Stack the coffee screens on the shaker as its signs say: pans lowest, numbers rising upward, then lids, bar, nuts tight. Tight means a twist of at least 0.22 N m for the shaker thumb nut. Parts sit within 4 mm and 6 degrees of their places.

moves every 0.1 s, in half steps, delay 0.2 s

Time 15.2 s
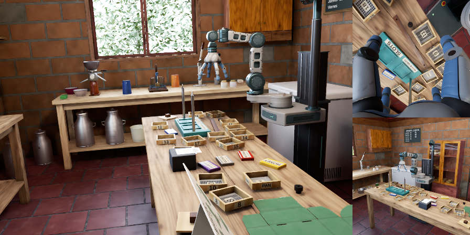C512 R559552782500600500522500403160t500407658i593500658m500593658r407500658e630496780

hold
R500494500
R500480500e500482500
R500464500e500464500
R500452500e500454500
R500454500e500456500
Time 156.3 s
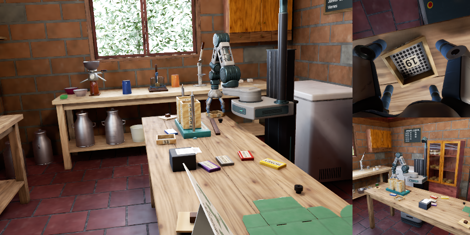C512 R570623858500600500426500433145t500418657i581500658m500582658r419500658e580493828

R500526500t500501500i499500500m500499500r501500500
Rt500506501i492500501m500491501r508500501
Rt500505500i495500500m500495500r505500500
R500500500t500504500i496500500r504500500
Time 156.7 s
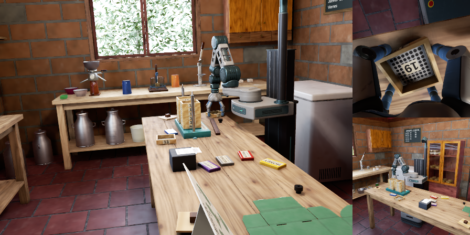C512 R570630858500600500426500433123t500429658i571500658m500572657r429500658e578497834

Rt500503500i494500500m500493500r506500500
Rt500510500i483500500m500483500r517500500
R500498500t500516500i474500499m500473499r526500499
R500494500
R500490500
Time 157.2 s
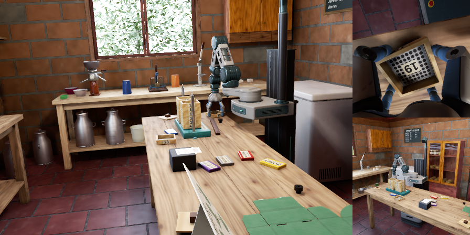C512 R570630858500600500426500433117t500432658i568500658m500568657r432500658e578497834

R499486497
R496476492
R493458489
R484440478500502500500
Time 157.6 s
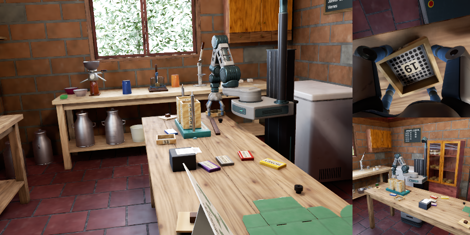C512 R570628858500600500426500433116t500433658i567500658m500568658r433500658e578496833

R474426464
R466418450500502500500
R459416442500502500500
R456416436498504499500
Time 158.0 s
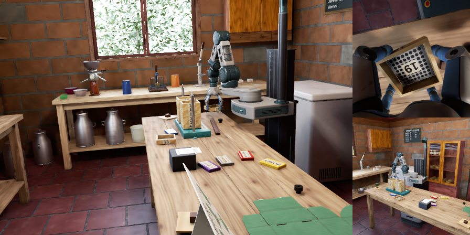C512 R566615852500600500425500434116t500433658i567500658m500568658r433500658e579489819

R454418431498504499500e512488386
R452420431498504499500e514494391
R451422428
R451426426498504499500
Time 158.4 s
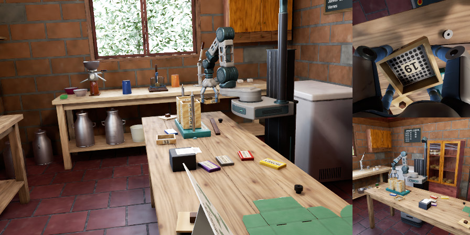C512 R557597839500600501423500436116t500433658i567500658m500568658r433500658e582484794

R450430424497504501500
R447434421497504501500
R448440417498506499500
R448448410498506499500
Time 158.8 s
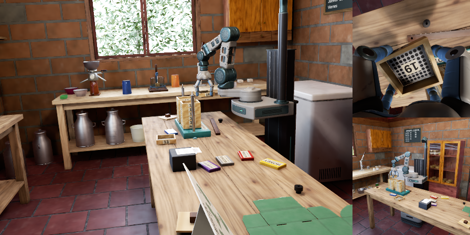C512 R546582824500600500422500438116t500433658i567500658m500568658r433500658e586485775

R448456404500506500500
R451466401500506500500
R455476396497508501500
R460484393497508501500
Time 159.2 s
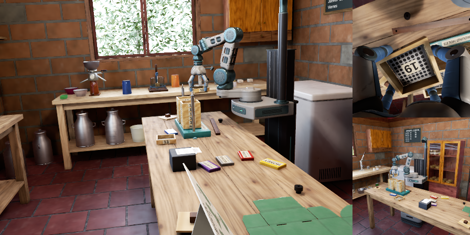C512 R535572805500600501419501442116t500433658i567500658m500568658r433500658e590487764

R465490393498508499500
R466494389498508499500
R468500390497508501500
R472504389499508502500
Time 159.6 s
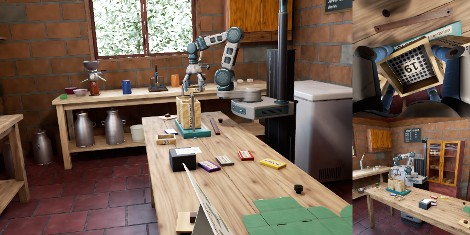C512 R527569783500600501415501447116t500433658i567500658m500568658r433500658e592487757

R474506390499508502500
R476512397498508499500
R480518411498506499500
R484522435497504501500
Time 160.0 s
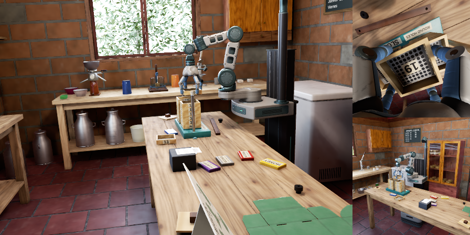C512 R520570760500600501412500452116t500433658i567500658m500568658r433500658e590486753

R492526461
R497522484499502502500
R498512495
hold
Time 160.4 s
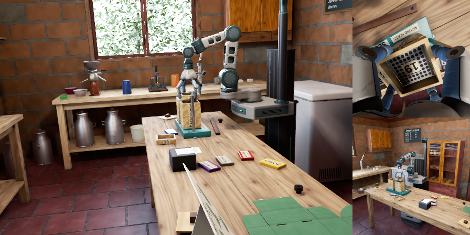C512 R517575748500600500411500455116t500433658i567500658m500568658r433500658e586485750

hold
hold
R501506503498498499500
R501514503500496500500
R499516504
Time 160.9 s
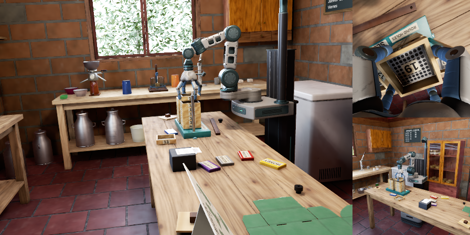C512 R517576748500600500411500455116t500433658i567500658m500568658r433500658e585484749

R500514500
R500512500
R500510500
R500506500
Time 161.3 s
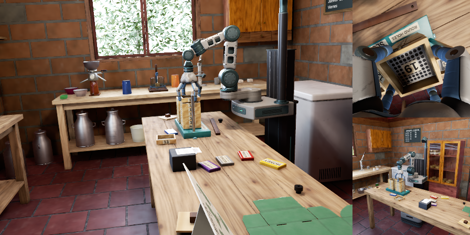C512 R517578748500600500411500454116t500433658i567500658m500568658r433500658e584484749

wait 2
Rt500508500i488500500m500487500r512500500
Rt500499500i501500500m500499500r500500501
R500498500500500500500t500498500i502500500m500502500r498500500
R500496500t500496500i504500500m500504500r496500500
R500490500t500490500i510500500m500510500r490500500
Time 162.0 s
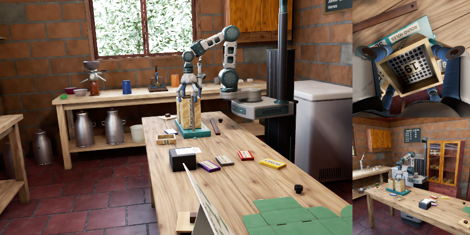C512 R517580748500600500411500454117t500432658i568500658m500568658r432500658e583484749

R501480498t500486500i513500500m500513500r486500500
R503464491500496500500t500490500i510500500m500510500r490500500
R503450478500490500500
R498446451500484500500m500501500
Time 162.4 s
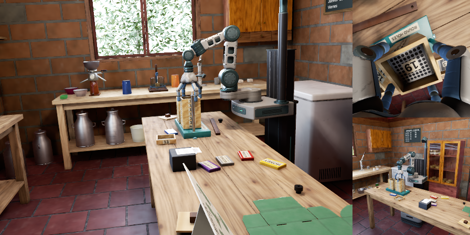C512 R517578748500600500411500454136t500422658i577500658m500577658r423500658e584484749

R485452427500480500500
R460470414501486498500
R434490414
R418510419498500499500
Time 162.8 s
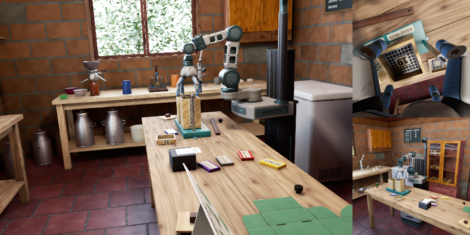C512 R516567739499600500417499445145t500418658i582500658m500582658r418500658e586484748

R414526424497506501500
R420546432499510502500
R428566437499512502500
R440586448499512502500
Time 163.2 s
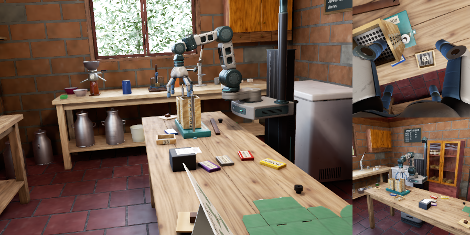C512 R501568722501600500417501444145t500418658i582500658m500582658r418500658e568486741

R450598460497512503500
R457606471497510503500
R463610477499510502500
R468612483499508502500
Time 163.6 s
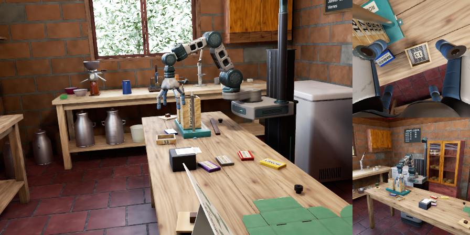C512 R488584711501600501413501451145t500418658i582500658m500582658r418500658e551493733

R471610486499508502500
R475600492
R481588494499506502500
R488566498
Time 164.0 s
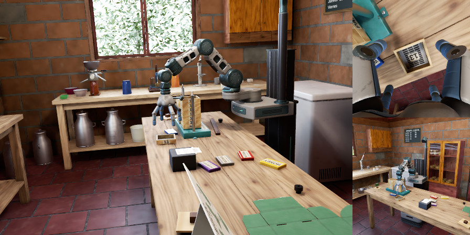C512 R481607706501600501410501457145t500418658i582500658m500582658r418500658e538504727

R496544501
R499522502
R499508502
hold
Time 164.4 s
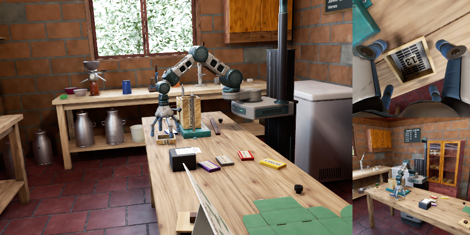C512 R478621705500600501409501459145t500418658i582500658m500582658r418500658e531512725

hold
hold
R500520500t500505500i495500500m500495500r504500500
R500540500t500511500i489500500m500489500r510500500
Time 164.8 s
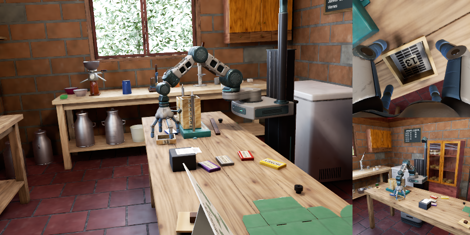C512 R478622706500600500409500459145t500418658i582500658m500582658r418500658e531512725

R500540500t500511500m500489500
R500526500t500511500i489500500m500489500r510500500
Rt500504500i491500500m500491500r510500500
R500504500t500504500i496500500m500496500r508500500
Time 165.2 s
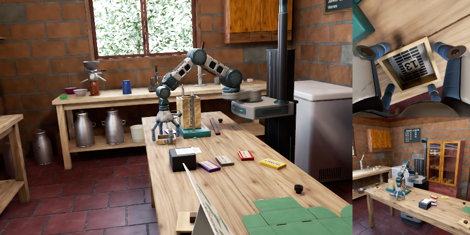C512 R478628706500600501409501459127t500427658i574500658m500573658r425500658e529515724

Rt500501500i501500500m500499500r498500500
Rt500507500i491500500m500490500r507500500
Rt500513500i480500500m500480500r517500500
R500498500t500518500i473500499m500473499r525500499
R500496500
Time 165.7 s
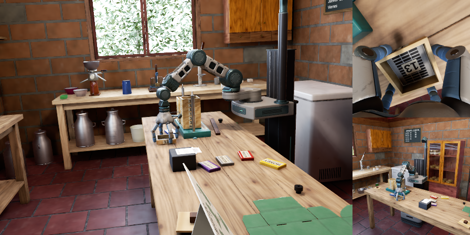C512 R478630706500600500409500459118t500432658i568500658m500569657r431500658e528516724

R500492500t500516499
R500486500
R501472504
R500454513
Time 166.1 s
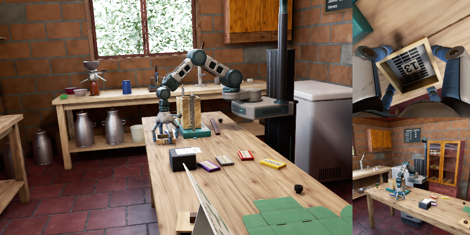C512 R478629706500600500409500459115t500433658i567500658m500568658r432500658e529516724

R498436525
R497420539500498500500
R497410552
R496406562500498500500
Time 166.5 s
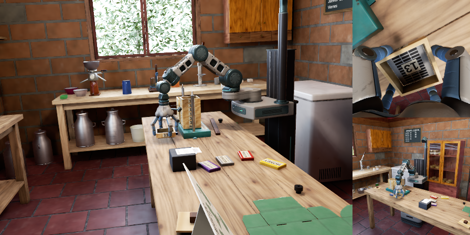C512 R478618709500600500409500459115t500433657i567500658m500568658r432500658e532510727

R496406568e534458541
R497408571501498498500
R500408574501496498500
R501410577
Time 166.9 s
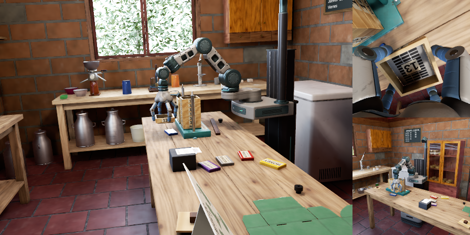C512 R477599722499600500410499457115t500433657i567500658m500568658r432500658e539500735

R504414580500498500500
R509418579
R518424584
R527432589501498498500
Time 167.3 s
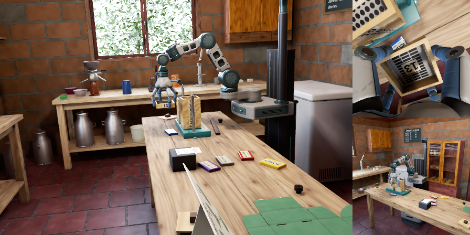C512 R479580738499600500411499455115t500433657i567500658m500568658r432500658e546493744

R538444593
R550460595
R561478595
R565494594
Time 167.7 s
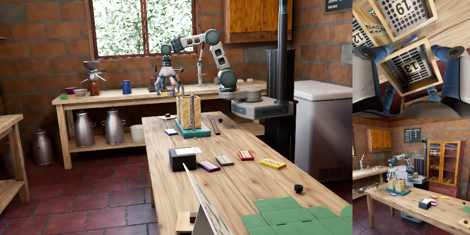C512 R485567757499600500411499454115t500433657i567500658m500568658r432500658e555488753

R568506591
R571516588
R568522578501502498500
R560528567
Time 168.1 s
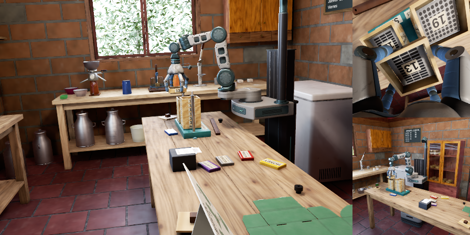C512 R500567776499600500411499454115t500433657i567500658m500568658r432500658e567485759

R543532548
R524532529
R511524512
R503512503
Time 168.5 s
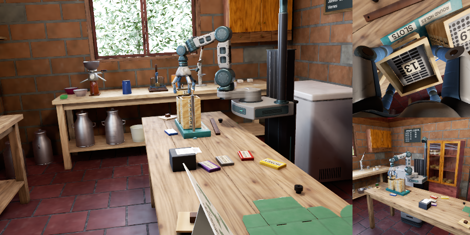C512 R511573788500600500411499455115t500433657i567500658m500568658r432500658e574484762

R502502501
hold
hold
R500506500
R500514500500498500500
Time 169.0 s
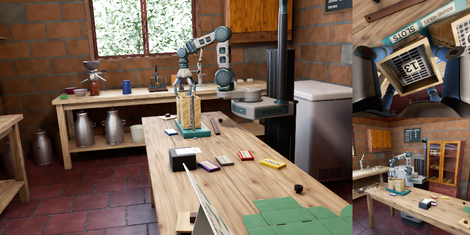C512 R512575789500600500411500455115t500433657i567500658m500568658r432500658e574484762

R500516500
R501514498
R500512500
R500510500
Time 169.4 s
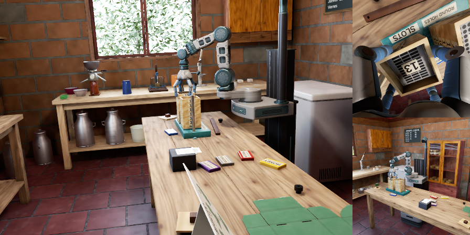C512 R512578789500600500411500454115t500433657i567500658m500568658r432500658e573484763

R500506500
hold
hold
Rt500508500i488500500m500487500r512500500
R500498500t500501500i501500500m500500499r501500500
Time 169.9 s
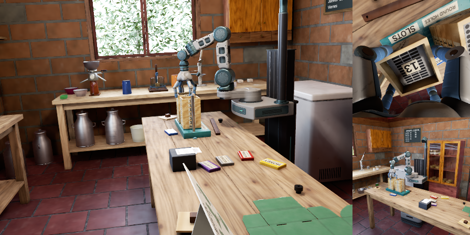C512 R512579789500600500411500454117t500433657i568500658m500568657r432500658e572484763

Rt500498500i502500500m500502500r498500500
R500496500t500496500i504500500m500504500r496500500
R500486500t500489500i510500500m500510500r489500500
R500472500t500486500i514500500m500513500r485500500
R500466500t500490500i510500499m500510500r490500499e510498489
R500470500m500505500r496500499
R500482500m500501500
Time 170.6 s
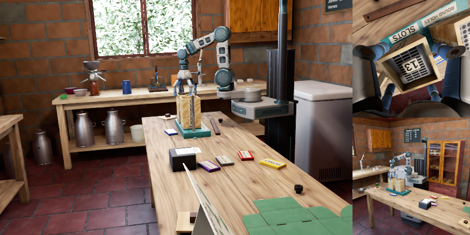C512 R512576789500600500411500454136t500422657i577500658m500577658r422500658e573484763

hold
hold
hold
R491498501t500506500i493500500m500494500r506500500
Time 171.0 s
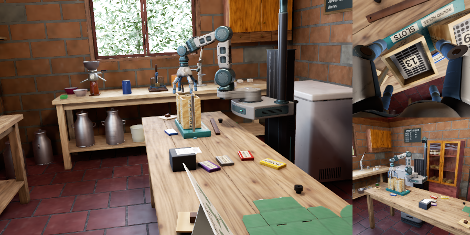C512 R512572789500600500411500454145t500418657i582500657m500582657r418500657e575484761

R478496503t500512500i487500500m500488500r512500500
R461494504t500512500i487500500m500488500r512500500
R445494507t500512500i487500500m500488500r512500500
R426492513t500512500i487500500m500488500r512500500
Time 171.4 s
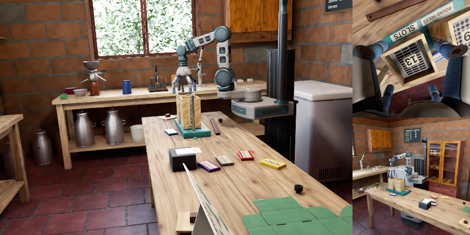C512 R510572789500600500411500454135t500424657i576500657m500577658r423500657e573484762

R411494520t500512500i487500500m500488500r512500500
R402500534t500512500i487500500m500488500r512500500
R405512548t500512500i488500500m500488500r512500500
R424530569501496503500t500512500i488500500m500488500r512500500
